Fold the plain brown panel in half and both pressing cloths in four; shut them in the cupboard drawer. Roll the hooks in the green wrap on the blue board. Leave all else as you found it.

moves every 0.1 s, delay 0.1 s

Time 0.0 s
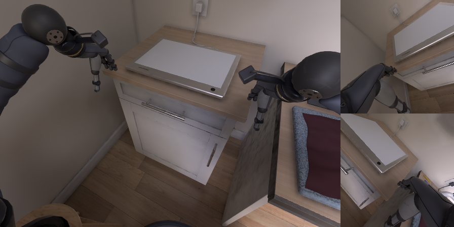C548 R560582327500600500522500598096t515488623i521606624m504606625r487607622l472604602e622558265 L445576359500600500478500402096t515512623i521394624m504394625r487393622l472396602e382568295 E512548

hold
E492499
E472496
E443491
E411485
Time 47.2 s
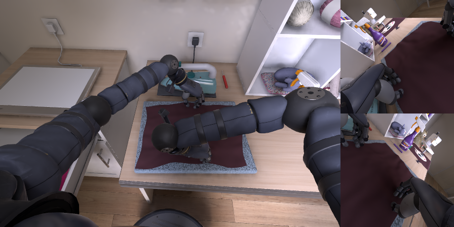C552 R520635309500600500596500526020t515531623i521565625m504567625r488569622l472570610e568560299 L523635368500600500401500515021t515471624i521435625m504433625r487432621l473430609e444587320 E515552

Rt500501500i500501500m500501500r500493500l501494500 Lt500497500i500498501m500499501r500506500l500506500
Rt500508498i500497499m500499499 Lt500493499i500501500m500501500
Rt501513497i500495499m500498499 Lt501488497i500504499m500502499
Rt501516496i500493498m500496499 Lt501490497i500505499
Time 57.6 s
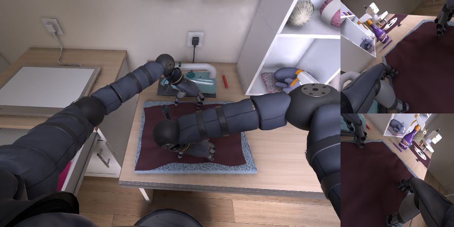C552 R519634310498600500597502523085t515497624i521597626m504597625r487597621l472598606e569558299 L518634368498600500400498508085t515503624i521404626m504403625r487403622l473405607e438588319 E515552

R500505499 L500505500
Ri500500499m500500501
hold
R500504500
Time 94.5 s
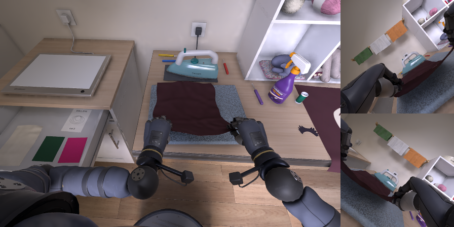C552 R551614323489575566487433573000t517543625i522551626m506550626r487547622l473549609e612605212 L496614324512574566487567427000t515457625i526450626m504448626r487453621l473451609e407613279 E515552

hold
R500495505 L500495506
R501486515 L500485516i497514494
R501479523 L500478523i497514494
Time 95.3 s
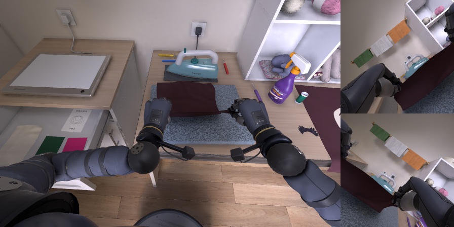C552 R552602335489575566487433573000t517543625i522551626m506550626r487547622l473549609e614603226 L496603337512574566487567427000t513456624i521448626m504448626r487453621l473451609e409610287 E515552

R501476524 L500476525e506488521
R501476523 L499476524500499500500e506488519
R501474520 L500475520
R501474517499500500500 L501474517499500500500
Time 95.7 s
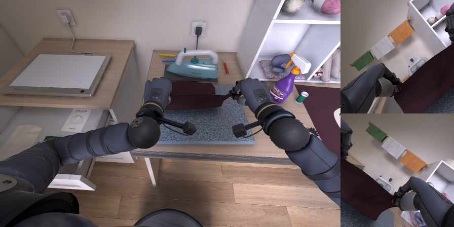C552 R552592345489575566487433574000t517543625i522551626m506550626r487547622l473549609e615598239 L496593347511575566488567426000t513456624i521448626m504448626r487453621l473451609e412606295 E515552

R502473517 L501473517
R501474517499500500500 L501473517499500501500
R500473517499500500500 L500474518
R501474517 L500474517499500500500e508485518
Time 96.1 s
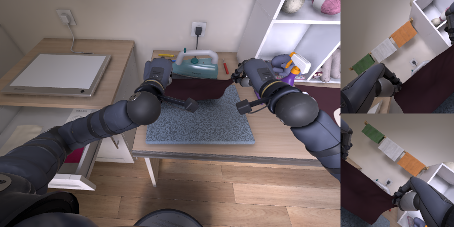C552 R553581352489576564487435575000t517543625i522551626m506550626r487547622l473549609e615593250 L496581354511576564487565425000t513456624i521448626m504448626r487453621l473451609e417601303 E515552

R501473517499500499500 L501474517e508483518
R501479513 L500479513499500500500
R500490507 L500489506
R500498501
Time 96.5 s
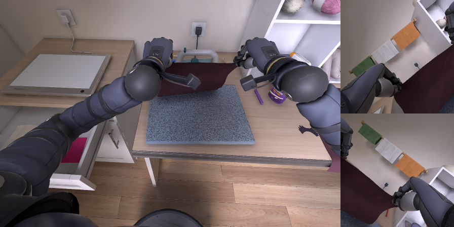C552 R553571359489577563487436576000t517543625i522551626m506550626r487547622l473549609e614586259 L497572360511577563487564424000t513456624i521448626m504448626r487453621l473451609e420595310 E515552

hold
hold
hold
hold
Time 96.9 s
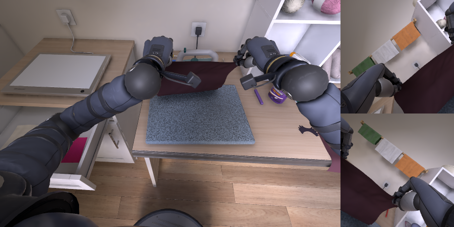C552 R553571359489577563487436575000t517543625i522551626m506550626r487547622l473549609e614586260 L497571360511577563487564424000t513456624i521448626m504448626r487453621l473451609e420595310 E515552

R500500500 L499499499
L499499497
hold
hold
hold
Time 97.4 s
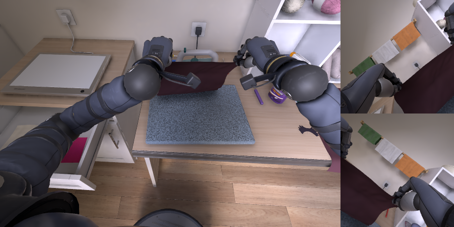C552 R553571359489576564487436575000t517543625i522551626m506550626r487547622l473549609e613586260 L496571360511577563487564424000t513456624i521448626m504448626r487453621l473451609e420595310 E515552

R500499500 L500499500
R500496500e501494500 L500495500e500496500
R500490500e501488500 L500489500e500490500
R501483500e500482500 L500483499e499483500
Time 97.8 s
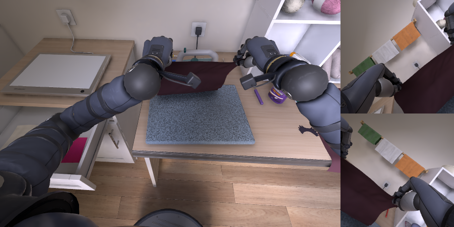C552 R553571359489577563487436575000t517543625i522551626m506550626r487547622l473549609e614586260 L496571360511577563487564424000t513456624i521448626m504448626r487453621l473451609e420595310 E515552

R500478499e500479501 L499478499e500479500
R500473499e500476502 L499473500e502477502
R500474500e500476503 L500474500e502477502
R500477500e500478501 L500477500e501478501
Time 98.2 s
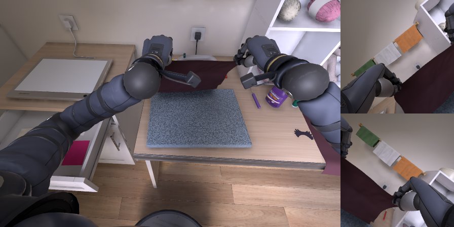C552 R553570359489577564487436575000t517543625i522551626m506550626r487547622l473549609e614585260 L496570360511577563487564424000t513456624i521448626m504448626r487453621l473451609e421594311 E515552

R500479500e500479500 L500479500e500479500
R500479499e500479500 L500479500e500479500
R500479500e500479500 L500479499e500479500
R500480500e500479500 L500480499e499479500
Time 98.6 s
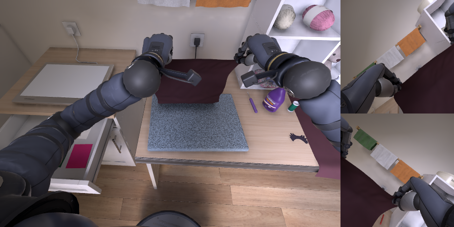C552 R553569359489577564487436575000t517543625i522551626m506550626r487547622l473549609e614585260 L496569360511577563487564424000t513456624i521448626m504448626r487453621l473451609e421594311 E515552

R500480500e500480500 L500480500e499480499
R500479500e500479500 L499479500e499480499
R500479500e500479500 L499480500e499479499
R500479499e500479500 L500479500e499479500
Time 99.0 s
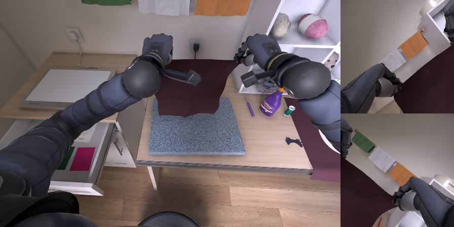C552 R553569359489577563487436575000t517543625i522551626m506550626r487547622l473549609e614585260 L496569360511577563487564424000t513456624i521448626m504448626r487453621l473451609e421594311 E515552

R501480499e500480499 L500480500e500479500
R501484500e500481498 L500483499e498481498
R500490500e500486498 L500490499e497486497
hold
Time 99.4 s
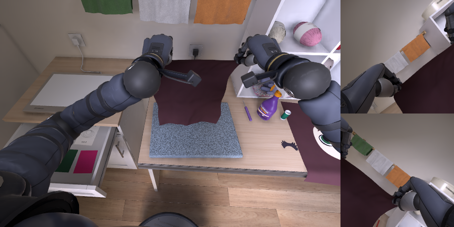C552 R553570359489577563487436575000t517543625i522551626m506550626r487547622l473549609e614585260 L496571360511577563487564424000t513456624i521448626m504448626r487453621l473451609e420594310 E515552

hold
hold
hold
hold
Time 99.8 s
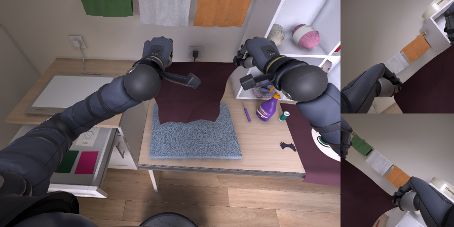C552 R553571359489577563487436575000t517543625i522551626m506550626r487547622l473549609e614586260 L496571360511577563487564424000t513456624i521448626m504448626r487453621l473451609e420595310 E515552

hold
hold
hold
hold
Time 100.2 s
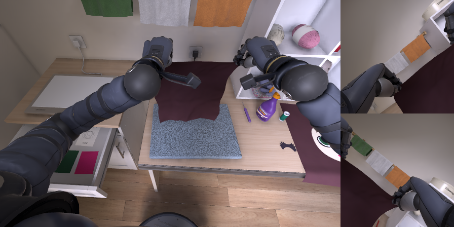C552 R553571359489577563487436575000t517543625i522551626m506550626r487547622l473549609e614586260 L497571360511577563487564424000t513456624i521448626m504448626r487453621l473451609e420595310 E515552

hold
hold
hold
hold
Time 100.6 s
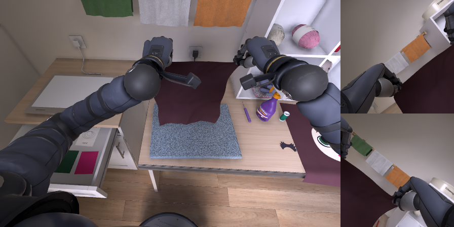C552 R553571359489577563487436575000t517543625i522551626m506550626r487547622l473549609e614586260 L497571360511577563487564424000t513456624i521448626m504448626r487453621l473451609e420595310 E515552

R499499491499505500500 L501498501500505500500
R498498482499510500500 L503497501500509500500
R496496478500512500500 L503496501500511500500t505477490i499517493m501509496
R496496478500512500500 L503496500500512500500t505479491i499515494m501508496
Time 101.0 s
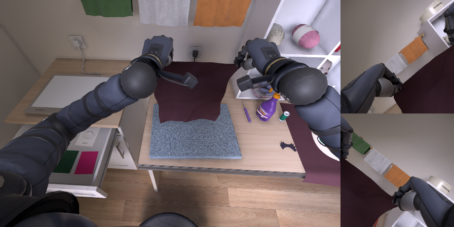C552 R552571355494577563492436577000t517543625i522551626m506550626r487547622l473549609e612587260 L497571360515577562482564425000t513456624i521448626m503448626r487453621l473451609e418594310 E515552

R496497478500511500500 L503496501500511500500
R497497478500511500500 L504497502500511500500
R497497479500512500500 L504496502500512499500
R497497479500512500500 L503496501500512499500
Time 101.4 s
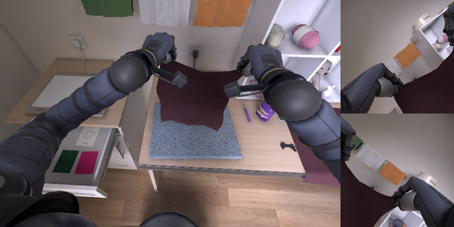C552 R552569346504577564505436576000t517543625i522552626m506550626r487547622l473549609e609590262 L499569360525577559470564429000t513456625i523449626m504448627r487453621l473451609e412592309 E515552

R496497478500511500500 L503496501501511500500
R496496478500511500500 L504496502501511500500
R497497479499512500500e485499516 L504497502500511500500
R497497481499511500500 L504497502500511499500
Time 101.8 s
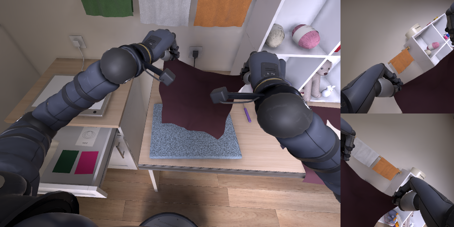C552 R551568336515576563518435574000t517543625i522552626m506550626r487547622l473549609e603593267 L501568361534576555459564436000t513456625i523449626m504447627r487453621l473451609e406589307 E515552

R498498488500507500500 L502497501500507499500
hold
hold
R501500500
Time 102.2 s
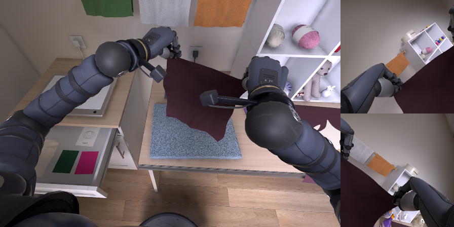C552 R550567331521576561526436572000t517543624i522552626m506550626r487547622l473549609e599593270 L503567361540576551453565440000t513456625i523450626m504447627r487453621l473451609e403587307 E515552

hold
hold
hold
B500500504
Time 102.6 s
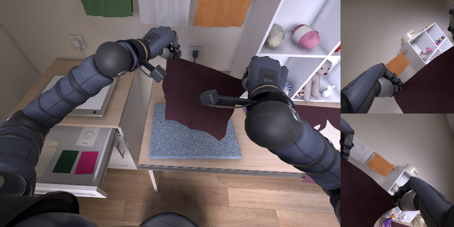C552 R550567331521577561526436572000t517543624i522552626m506550626r487547622l473549609e598592271 L503567361540576551453565440000t513456625i523450626m504447627r487453621l473451609e403587307 E515552

B500500511
L500500500 B500500519
B500500527
R498500500 L498500500 B500500535
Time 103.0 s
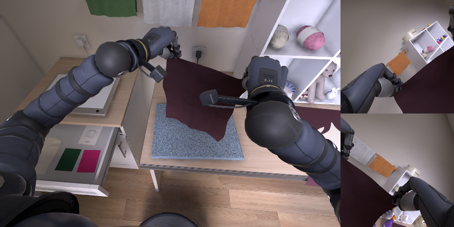C552 R550567331521577561526436572000t517543624i522552626m506550626r487547622l473549609e598592271 L503567361540576551453565440000t513456625i523450626m504447627r487453621l473451609e403587307 E515552

L498500500 B500500542
B500500548
B500500554
R499499500 B500500560
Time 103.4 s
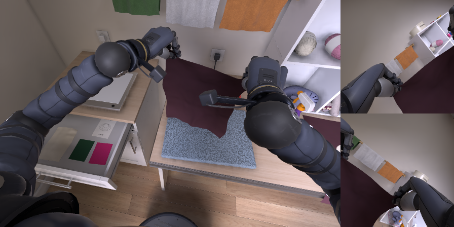C552 R550567331521577561526436572000t517543624i522552626m506550626r487547622l473549609e598592271 L502567361540576551453565440000t513456625i523449626m504447627r487453621l473451609e403587307 E515552

B500500566
L498500500 B500500571
Rt505542473 B500500575
L499499499 B500500578
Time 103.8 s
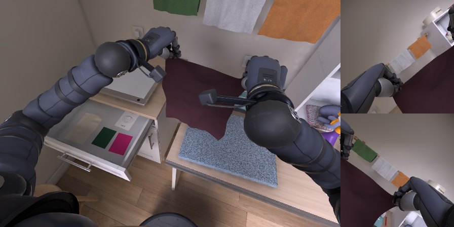C552 R550567331521577561526436572000t516543624i522551626m506550626r487547622l473549609e598592271 L502567361540576551453565440000t514456625i523449626m504448627r487453621l473451609e403587306 E515552

B500500580
B500500583
B500500584
R499500500m499487492 B500500585
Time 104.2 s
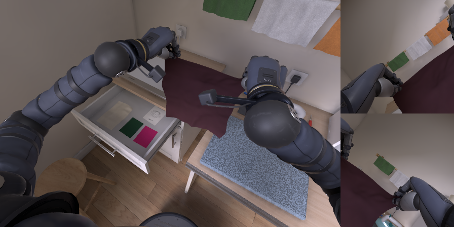C552 R550567331521577561526436572000t516543624i522551626m506550626r487547622l473549609e598592271 L502567361540576551453565440000t514456625i523449626m504448626r487453621l473451609e402586306 E515552

B500500585
B500500584
B500500583
B500500580
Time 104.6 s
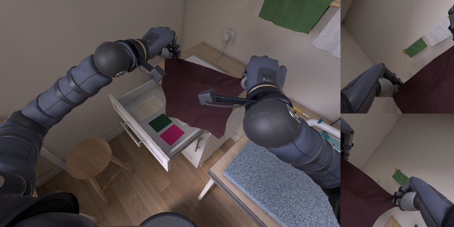C552 R550567331521577561526436572000t515544624i522551626m503548625r487547622l473549609e598592271 L502567361540576550453565440000t514456625i523449626m504448626r487453621l473451609e403586306 E515552

B500500577
B500500573
B500500569
R501500499 B500500564
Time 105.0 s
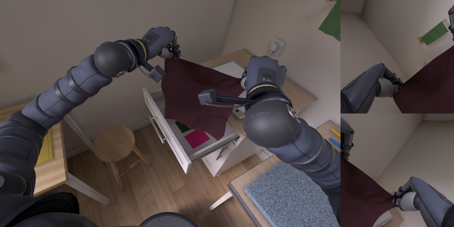C552 R550567331521577561526436572000t515544624i522551626m503548625r487547622l473549609e598592271 L502567361540576550453565440000t514456625i523449626m504448626r487453621l473451609e403586306 E515552

B500500558
B500500552
R501499499 B500500545
L501500500 B500500538
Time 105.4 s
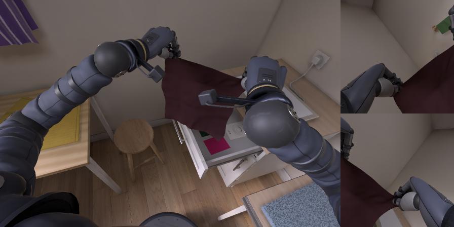C552 R550567331521577561526436572000t515544624i522551626m503548625r487547622l473549609e598592271 L502567361540576550453565440000t514456625i524448626m504448626r487453621l473451609e403586306 E515552

L502500500 B500500531
B500500524
B500500516
R502500499 L501500499 B500500508
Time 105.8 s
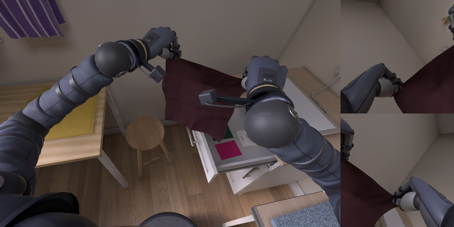C552 R550567331521577561526436572000t515544624i522551626m503549625r487547622l473549609e598592271 L502567361540576550453565440000t515456625i524448626m504448626r487453621l473451609e403587307 E515552

B504500497
B513500482
Lt503476490i496516493m501508496 B525499464
R503502504 L504502505 B536498448
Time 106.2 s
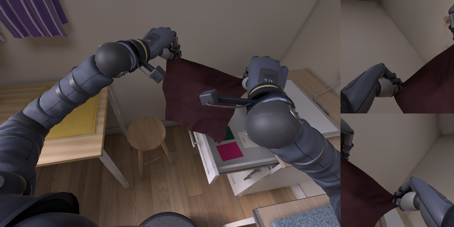C552 R550567331521576561526435572000t515544624i522551626m503549625r487547622l473549609e599593272 L503567361541576551453565440000t515456625i524448626m504448626r487453621l473451609e404587308 E515552

B545498438
R504502503 Lt503479491i496515494 B549497435
Rt506542474 B548497434
B543498439
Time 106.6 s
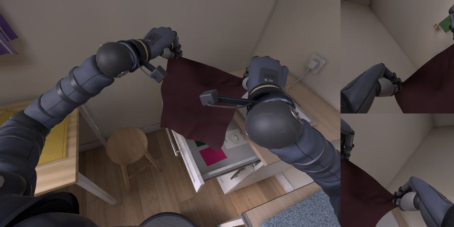C552 R550567331521577561526436572000t515544624i522551626m503548625r487547622l473549609e599592270 L503567361540576550453565440000t514455625i524448626m504448626r487453621l473451609e404587306 E515552

B536498452
B526499465
L498498497 B513499482
L497498497t504477490i497516494
